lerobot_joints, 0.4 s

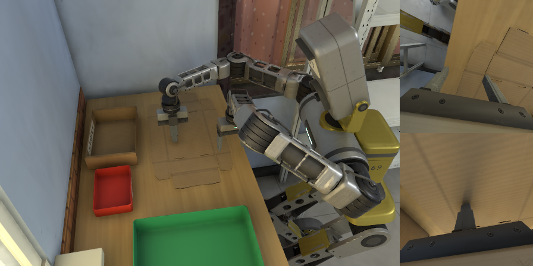R joints 90 40 -91 72 -76 84 -67, 536 -209 17, -4 26 -97, -99 -15 0, 0. L joints 120 -16 -110 86 -60 69 15, 326 -139 44, 6 4 -100, 97 24 6, 79. Torso joints 225. Base. Camera 453 740 940, -1 -73 -69, -100 2 -1
{"right_j1.pos": 90.4, "right_j2.pos": 40.1, "right_j3.pos": -90.6, "right_j4.pos": 72.5, "right_j5.pos": -75.8, "right_j6.pos": 83.9, "right_j7.pos": -67.1, "right_grip.pos": 0, "left_j1.pos": 120.3, "left_j2.pos": -15.8, "left_j3.pos": -109.9, "left_j4.pos": 86.1, "left_j5.pos": -59.7, "left_j6.pos": 69.1, "left_j7.pos": 14.7, "left_grip.pos": 72, "t1.pos": 224.6, "forward.pos": 0.0, "left.pos": 0.0, "turn_left.pos": 0.0}

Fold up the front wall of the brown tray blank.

{"right_j1.pos": 89.7, "right_j2.pos": 40.0, "right_j3.pos": -90.8, "right_j4.pos": 74.8, "right_j5.pos": -76.4, "right_j6.pos": 82.5, "right_j7.pos": -64.9, "right_grip.pos": 0, "left_j1.pos": 120.2, "left_j2.pos": -15.7, "left_j3.pos": -109.9, "left_j4.pos": 86.0, "left_j5.pos": -59.6, "left_j6.pos": 69.2, "left_j7.pos": 14.5, "left_grip.pos": 72, "t1.pos": 224.2, "forward.pos": -0.1, "left.pos": 0.0, "turn_left.pos": 0.0}
